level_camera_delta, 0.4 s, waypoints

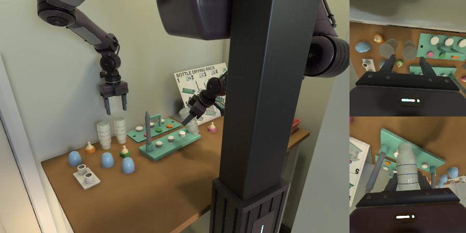R 47 413 885, -53 77 35, -33 19 -92, 51. L -263 390 937, 0 100 0, 77 0 64, 67. Base. Camera 556, -1 41 91, 100 1 0

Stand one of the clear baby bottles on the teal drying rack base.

R430497522500525544490 L500499500
